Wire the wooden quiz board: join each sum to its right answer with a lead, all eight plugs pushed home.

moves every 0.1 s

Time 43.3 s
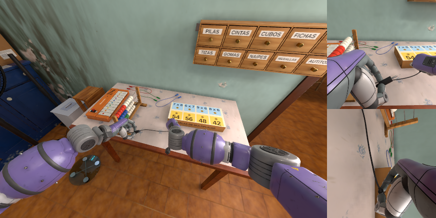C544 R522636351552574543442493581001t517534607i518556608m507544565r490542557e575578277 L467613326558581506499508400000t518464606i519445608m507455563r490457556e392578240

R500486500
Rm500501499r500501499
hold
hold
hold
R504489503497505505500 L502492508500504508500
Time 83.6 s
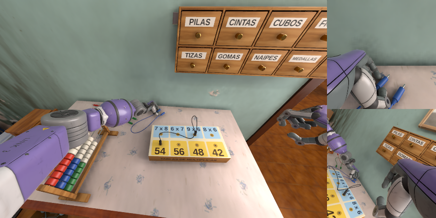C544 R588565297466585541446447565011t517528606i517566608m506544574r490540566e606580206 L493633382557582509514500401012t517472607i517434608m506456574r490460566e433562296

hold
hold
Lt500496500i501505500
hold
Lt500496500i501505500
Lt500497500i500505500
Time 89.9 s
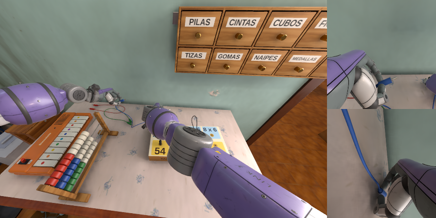C544 R500632376561574529459498591005t517532607i518561608m506544574r490540566e517563282 L441598367557582508514500401000t518465606i519445608m506455563r490456555e388540272

Ri500495500
Ri500495500
R500501500t500502500i500494500
Rt500503498i501495497r500500499
R500501500500500500500t502512492i503488491m500500497r500500497
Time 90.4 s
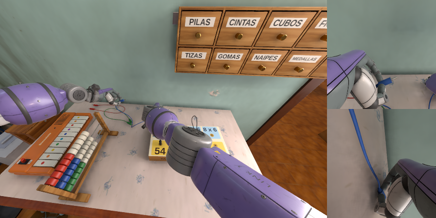C544 R500632376560574529459498591001t517534606i518557608m506544574r490540566e516563282 L441598367557582508514500401000t518465606i519445608m506455563r490456555e388540272

Rt503520486i505481484
Rt503522486i505479484m500500497r500500497
R501499500t502520488i504480487m500500497r500500497e507503502
R501496501t501519489i504481488m500500497e513505504
R501490501m500500497r500500497e521505507 Lt503490496
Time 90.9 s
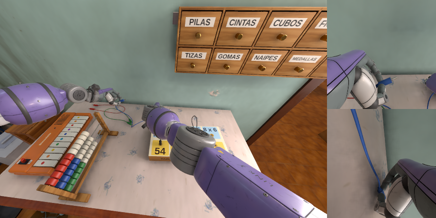C544 R500631376560574529459498591001t518534606i519556609m506544569r490540561e518564283 L441598367557582508514500401000t518465606i519445608m506455563r490456555e388540272

R500485500t501515491i503485490m500500497r500501497e524503509
R500480500t501511494i502488492m500500497e524498510
R500478500m500500497r500501497e523495511 L500500500
R500476500m500500497e520493510
R501478499
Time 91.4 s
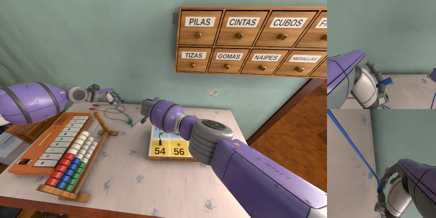C544 R500620376560574529459498591000t518535606i522556609m506544564r490541557e531563288 L441598367557582508514500401000t519465606i519445608m506455563r490456555e388540272

R500485500m500501498r500501499
hold
hold
hold
R506488491497501507500e529496507 L510491497500505507500
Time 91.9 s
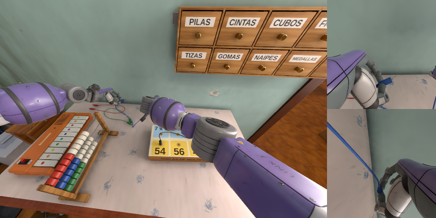C544 R500617376560575528459498591001t518535606i522556609m506545563r490542556e533562288 L441598367556582508514500401000t519465606i519445608m506455563r490456555e389540272

R512477480493501514500e555494509 L520482493499510514500
R519472469491501519500t502513493i499487490r500501500e569497504 L530478489499514520500t502488494i502513491
R522473460490501523500t503516492i500484488 L536481485500517523500t502489495i502512492
R526474452488501526500t503518490i501482486 L542485482501519526500t502486493i502514490
R530474446487502528500t503520487i503480484 L548487480503520528500t503484492i503516488
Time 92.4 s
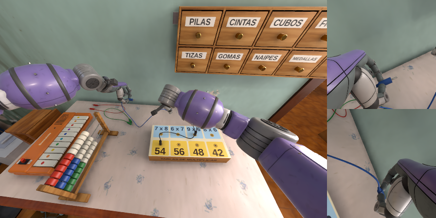C544 R509604356527595513461498592001t518534607i519556609m506545563r490543556e566563288 L458589359521598498485501401000t519465606i520445608m506455563r490456555e393534279

R533478442487502529500t503523485i504479483 L552491478506521529500t502481490i503518486e526486528
R535482437486502530500t503524483i505478482 L555495475509522530500t503479488i504520484e533486531
R536486434486502532500 L557499473511522530500t503477486i505521482e539490532
R536489433486502532500e564506431 L557503472513522529500e546494532
R535495434487501532500e559498423 L556508473515522527500e551497530
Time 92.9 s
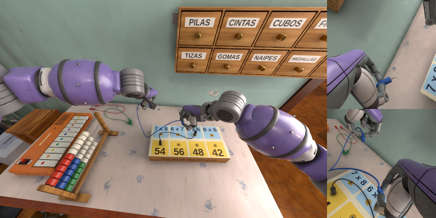C544 R523597326478597493465499593001t519534607i519556609m506545563r490543556e601568262 L482588348474595515451501413000t519465606i519445608m506455563r490456555e411529295

R534499434487501532500e555483418 L555512472517523525500t503479487i505521483e556501527
R531502440488501530500 L550515474518521522500t503481489i505519485e555505522
R527505446489501528500 L543517476518519519500t502485492i503516488m500499499e554509516
R523508454490502525500 L536519480517517515500t502490495i503512491e548513510
R521511462492502521500 L531520483515515512500t502491496i503511492e542514506
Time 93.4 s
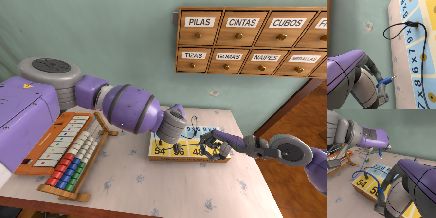C544 R538598293431568476467500594001t519534607i519556609m506545563r490543556e623553226 L507595336455567559421501439000t519465606i519445608m506454562r490456555e439532305

R518515467493502518500 L526522485514513511500e536520503
R516520470493502518500 L524527486515513510500m500500501e529533499
R515525472493501519500e494516474 L522531487516513510500e523544494
R510520480496501515500 L515524491512510507500t501489495i503512491e513534493
R505510490 L507512496t501490496i503512492
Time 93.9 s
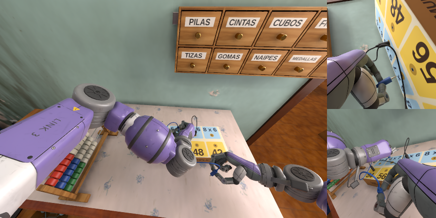C544 R544606280414543473470500595001t519534607i519556609m506545563r490543556e623553212 L518607331460543581410500456000t519465606i519445608m506454563r490456555e453548304

Rt502522485i505480484 Lt501489495i503513491
Rt501517489i503483488m500501499r500500499 Lt501491496i502511492
Rt501513492i503487491r500501498
Rt500511493i502489492r500501499
Li499512491
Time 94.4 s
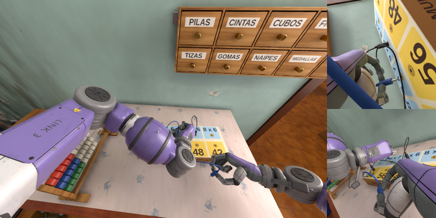C544 R544607280414543473470500595001t519534607i520556609m506546562r490544555e622553212 L518607331460543581410500456001t518466607i523445608m506454563r490456555e454549304

Rr500499501
hold
Rt503510495i496490492m500499501 Li501511492
hold
hold
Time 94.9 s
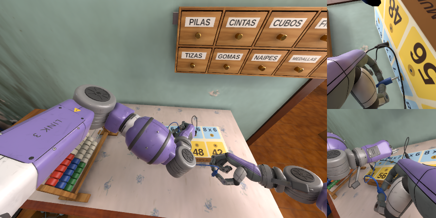C544 R544607280414543473470500595001t519534607i518556608m506545563r490543556e622553212 L518607331460543581410500456001t519466606i521445607m506454563r490456555e454549304

Ri503489493
hold
hold
Ri496489493
hold
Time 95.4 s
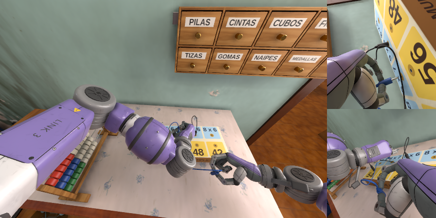C544 R544607280414543473470500595000t518535606i524555608m506545563r490543556e622553212 L518607331460543581410500456001t519466606i521445607m506454563r490456555e454549304

hold
Lt503490495
hold
hold
Rt503511495
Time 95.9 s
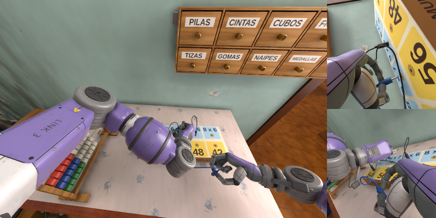C544 R544607280414543473470500595001t518534606i521556608m506545563r490543556e622553212 L518607331460543581410500456001t519466606i521445607m506454563r490456555e454549304

hold
hold
hold
hold
hold
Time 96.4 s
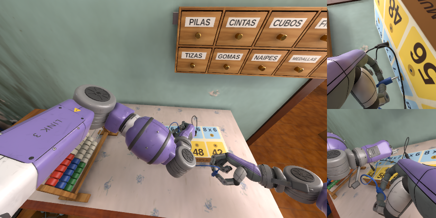C544 R544607280414543473470500595001t520534607i521555608m506545563r490543556e622553212 L518607331460543581410500456001t519466606i521445607m506454563r490456555e454549304

hold
hold
L497500495508500501500e501512497
L495500491514500501500e501522494
L496503492511500501500t502488495i500513491e500522493
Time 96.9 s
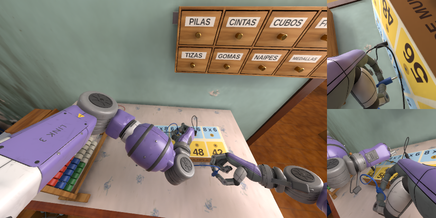C544 R544606280414543473470500595001t520534607i521555608m506545563r490543556e622553212 L517607329460533586410504457001t519466606i521445607m506454563r490456555e454553303

L498505497t503489495i500512491e498515495
L499506500i501511492e496511496
L500505501t503490496i501511493e496509496
L503501505i502510494e496507497
L505500509e497506498
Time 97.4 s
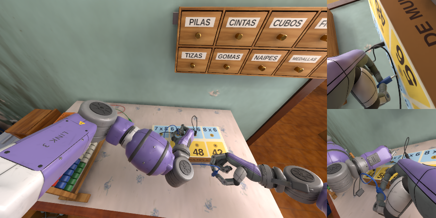C544 R544606280414543473470500595001t520534607i521555608m506545563r490543556e622553212 L517609330460531586410505456001t521465606i519445608m506454563r490456555e452559301

L506500512e498505498
L505500512e498504498
L505501512e499504498
L506500513e499504498
L506500512e499505498
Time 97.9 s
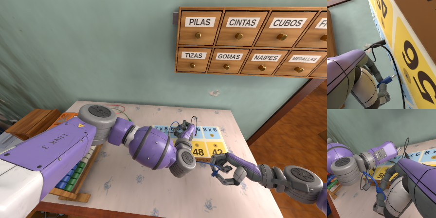C544 R544606280414543473470500595001t520534607i521555608m506545563r490543556e622553212 L520609336460531586410504456001t521465606i519445608m506454563r490456555e452561299

L505500511t500490496i502511493e499505498
L503500507
L501499502
L497500494i500512491
Rt502512493i500490493 L494500489
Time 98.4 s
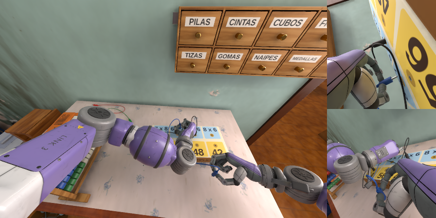C544 R544606280414543473470500595001t520534607i521555608m506545563r490543556e622553212 L521609337460531586410505456001t520465607i520445608m506454563r490456555e451563299

L493500486
L494500486i502511492
Rt500512493i501491494 L495500488
L496499492
L498499496e497505497
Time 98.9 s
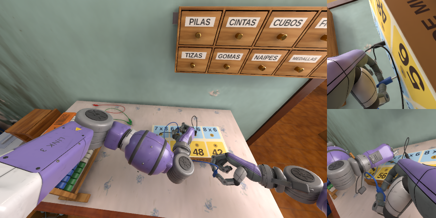C544 R544606280414543473470500595001t521534607i519555607m506545563r490543556e622553212 L518608331460531586410505456001t520465607i521445608m506454563r490456555e449564298

hold
hold
hold
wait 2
L500501502
L501502503
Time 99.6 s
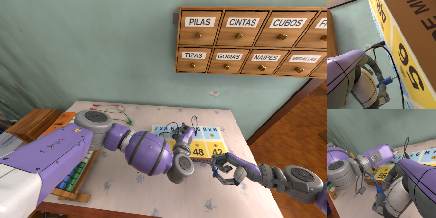C544 R544606280414543473470500595001t521534607i519555607m506545563r490543556e622553212 L518609332460531586410505456001t520465607i521445608m506454563r490456555e448565297

L501502503
L500502500
Rt499512493i502491495 L498501496
L496501493
L496500492i500512491
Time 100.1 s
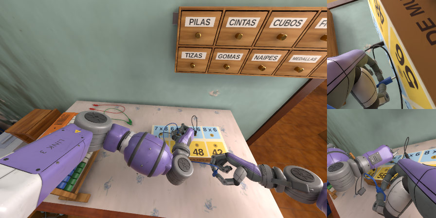C544 R544606280414543473470500595001t521534607i520555608m506545563r490543556e622553212 L517609331460531586410505456001t520465607i521444608m506454563r490456555e448566297

L496500491t502489494i501513490
L495501490t502487493i502515488
L495501490t501484491i503517486
L495500491t501485492i504516488
L496500492
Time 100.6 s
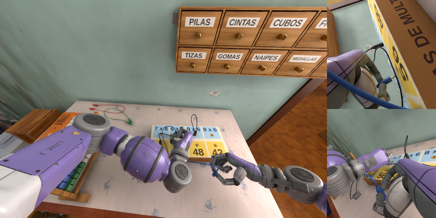C544 R544606280414543473470500595001t521534606i520555608m506545563r490543556e622553212 L515609326460531586410505456000t520465606i519445608m506454563r490456555e446567296

L497500495t501482490i504518486
L500500498t501486493i504515489m500500499
L502500504t500491496i502511492e503496502
L504499508
L505499511
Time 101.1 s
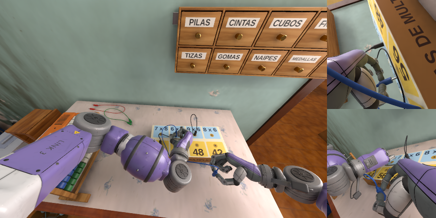C544 R544607280414543473470500595001t521534606i520555608m506545563r490543556e622553212 L516609327460531586410505456001t519465607i523445608m506454562r490456555e447567297

L506498512i499512491m500500501
Rt498512493 L505497511
L504496508
L502498504
Lt501490496i502511493
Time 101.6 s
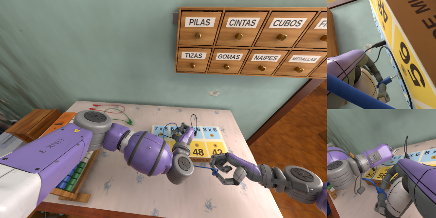C544 R544607280414543473470500595001t517535606i520556608m506545563r490543556e622553212 L518608331460531586410505456001t520465606i519445607m506454563r490456555e448566297

L500500500
hold
hold
Rt503510495i501489493
hold
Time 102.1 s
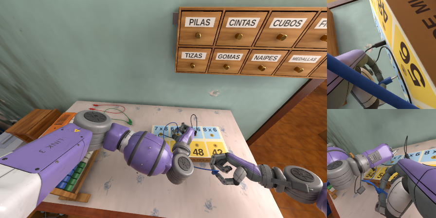C544 R544607280414543473470500595000t517535605i524555608m506545563r490543556e622553212 L518608331460531586410505456001t519465607i520445608m506454563r490456555e448566297

hold
hold
hold
Rt504510495i495490493
hold
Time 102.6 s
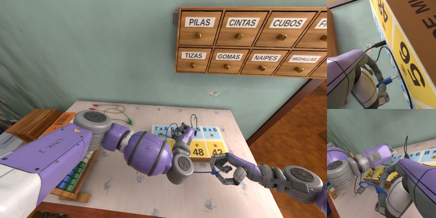C544 R544607280414543473470500595000t518535606i521556608m506545563r490543556e622553212 L518608331460531586410505456001t519465607i520445608m506454563r490456555e448566297

L501501501
Ri502490494 L501502501
L501503500
L500503500
L500504500
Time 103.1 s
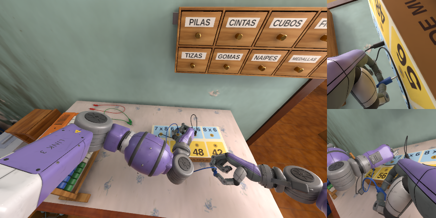C544 R544607280414543473470500595000t520535606i519556608m506545563r490543556e622553212 L518609331460531586410505456001t519465607i520445608m506454563r490456555e448566297

L500504500
hold
hold
hold
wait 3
Lt502490495i501512491
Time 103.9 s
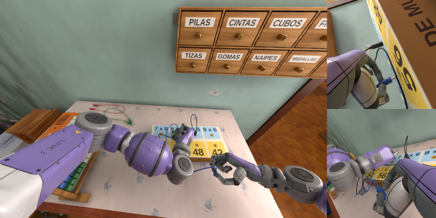C544 R544607280414543473470500595000t520535606i519556608m506545563r490543556e622553212 L518610331460531586410505456001t519465607i520445608m506454563r490456555e448567297

Rt499511494
Lt502489495
Lt503486493i503514490
Lt502484491i503516488
Lt502481489i504518486
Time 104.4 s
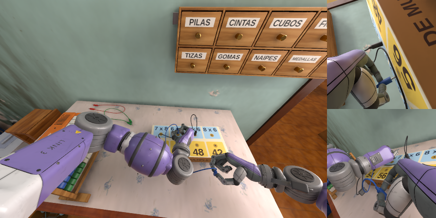C544 R544607280414543473470500595000t519535606i519556608m506545563r490543556e622553212 L518610331460531586410504456001t519465606i519445608m506454563r490456555e448567297

Lt503478487i505520483
L500499500t503477486i505521482
L501498500
L501496501
L501494501
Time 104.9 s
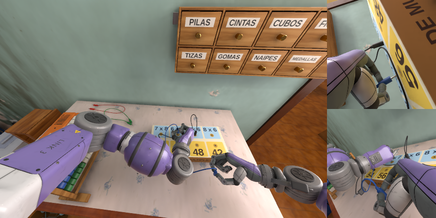C544 R544607280414543473470500595000t519535606i519556608m506545563r490543556e622553212 L518609331460531586410504456000t520465606i519445608m506454563r490456555e448566297

hold
Lt502481489i505519485
Lt501486493i504515489m500500498r499500499
Lt500490496i502512492
Lt500491496i503511492m500500499
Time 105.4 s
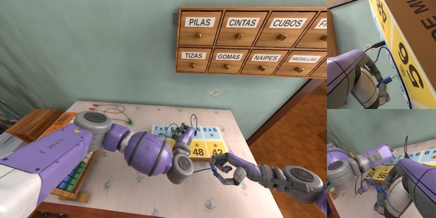C544 R544607280414543473470500595000t519535606i519556608m506545563r490543556e622553212 L518608331460531586410505456000t520465606i520445608m507454561r489456555e448566297

L501500500498500503500m500500501
L501499499496500507500e505493504
L501498499496500510500
L501499499496500510500
L500499499497500506500
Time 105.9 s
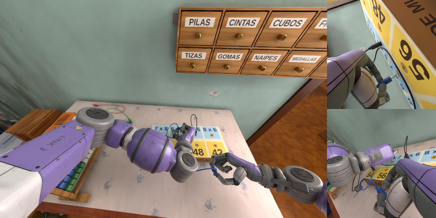C544 R544607280414543473470500595000t519535606i519556608m506545563r490543556e622553212 L518608331456531584410490457000t520465606i519445608m507454562r489457555e450563299

Lr501500501
Rt500510495i502489493 L500500500
hold
hold
hold
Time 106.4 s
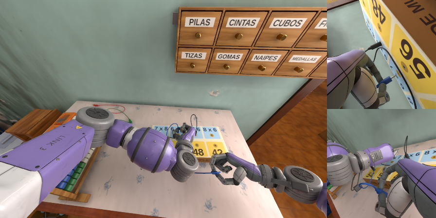C544 R544607280414543473470500595000t517535605i525555608m506545563r490543556e622553212 L518608331456531584411489457000t520465606i519445608m507454562r490456555e450563299

hold
hold
L500501499
hold
Rt503510496 L500502499
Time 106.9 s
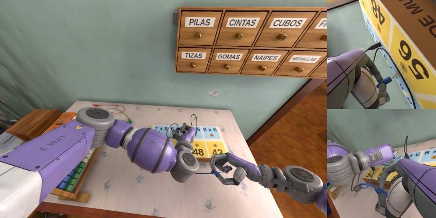C544 R544607280414543473470500595000t517535605i525555608m506545563r490543556e622553212 L518608331456531584411489457000t520465606i519445608m507454562r490456555e450563299

hold
Rt504510495i497489492 L500502500t499491496
L500502500
L500503500
Ri502490494 L500504500
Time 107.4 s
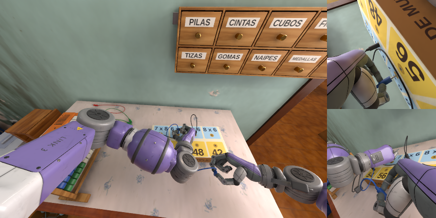C544 R544607280414543473470500595000t520535606i519555608m506545563r490543556e622553212 L518609330456531584411489457001t519465606i519445608m507454562r490456555e450564298

hold
Lt500490495i503512490
Lt501487494i504515489
R500500500 Lt501485493i504516487
Lt502482491i505518485
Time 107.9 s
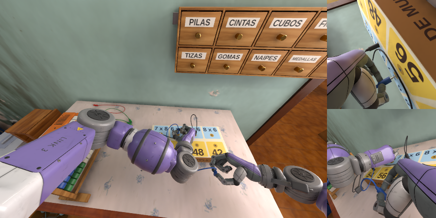C544 R544607280414543473470500595000t520535606i519555608m506545563r490543556e622553212 L518610330456531584411490457000t519465606i519445608m507454562r490456555e450564298

Lt502480489i505520483
Lt503478487i506522481
Lt502478487
hold
hold
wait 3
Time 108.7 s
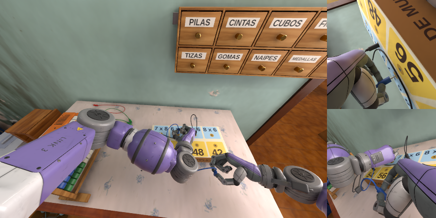C544 R544607280414543473470500595000t520535606i519555608m506545563r490543556e622553212 L518610330456531584411489457000t518464606i519445608m507454562r490456555e450564298

hold
Rt500510495
hold
hold
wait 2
L500500500
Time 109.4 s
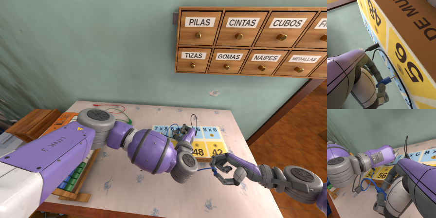C544 R544607280414543473470500595000t520535606i519555608m506545563r490543556e622553212 L518610330456531584411489457000t518464606i519445608m507454562r490456555e450564298

L500498500
L500497501
L500496501t502483491i505519484
Lt501487494i504516487m500500499r499499499
Lt500492497i503512490
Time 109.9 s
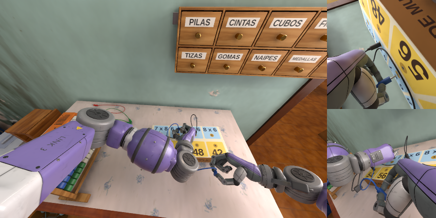C544 R544607280414543473470500595000t520535606i519555608m506545563r490543556e622553212 L518608331456531584411489457000t519465606i519445608m507454562r490456555e450564298

Li503512491
Lm500500501r500501500
hold
Rt499510495i502489493
hold
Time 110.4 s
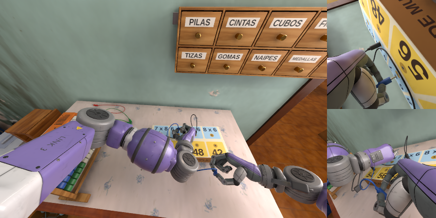C544 R544607280414543473470500595000t519535606i520555608m506545563r490543556e622553212 L518608331456531584411489457001t519465606i519445608m507454562r489457555e450564298

hold
hold
hold
hold
R502490514500504497500e501497502
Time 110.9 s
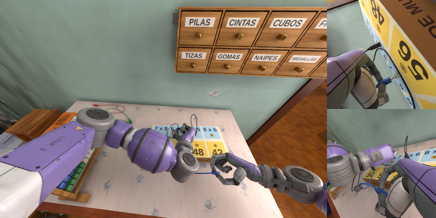C544 R544606280414544473470500595000t517535605i524555608m506545563r490543556e622553212 L518608331456531584411489457001t519465606i519445608m507454562r489457555e450564298

R504480531501508494500
R505473546502511492500t503510496i497489492
R506471554502513491500e503493523
R506470558502514490500t504511495i498488491e501500523
R506473555501514489500t504514493i499485489e498505526
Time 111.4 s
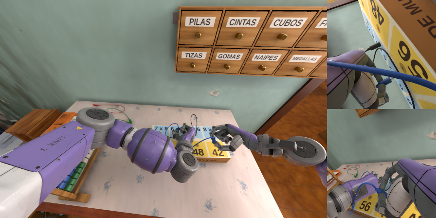C544 R547594304418556490488500599000t517535606i522555608m506545563r490543556e624550221 L518608330456531584411489457001t519465606i519445608m507454562r489457555e450564298

R505477549500515488500t504517491i501483487
R505482541500517488500t503520489i503481486
R504489529500517488500t503522487i505480484
R503496518499517488500t503523486i505479483
R502502507498516489500t502521487i505479484
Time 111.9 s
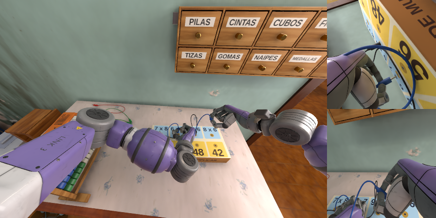C544 R550587324434574512519501598000t520536606i519555608m506545563r490543556e621554232 L518608331456531584411489457001t519465606i519445608m507454562r489457555e450564298

R501507498498516489500t502519489i505481486
R500510495498514491500t501517491i504483488
R499510496498512492500t500514492i503485489
R499507498498507495500t500510495i503489492m500501499r500501499
Rt500509496i502489493
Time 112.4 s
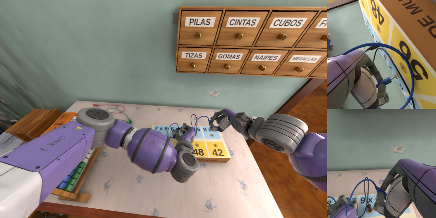C544 R550591322447582521538500593000t520535606i519556608m506545562r490544555e618561234 L518608331456531584411489457001t519465606i519445608m507454562r489457555e450564298

hold
Rr500500501
hold
hold
hold
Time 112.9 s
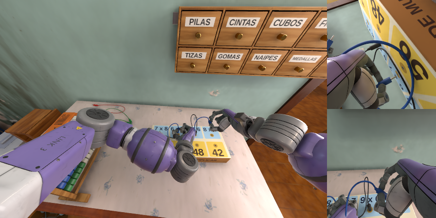C544 R550591322447582521538500593001t519535606i522555608m506546562r490544556e618561234 L518608331456531584411489457001t519465606i519445608m507454562r489457555e450564298

L502500500
L503501500
hold
Ri499488492m500499501 L501501500
L500501500
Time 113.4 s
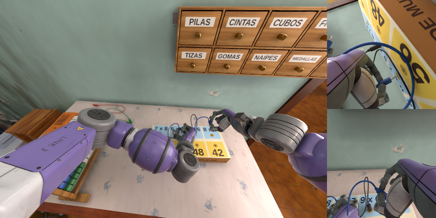C544 R550591322447582521537500593001t519535606i520555608m506545562r490544556e618561234 L519609331456531584411489457001t519465606i519445608m507454562r489457555e451564298

L500502500
Ri502489493 L500503500
L500504500
hold
hold
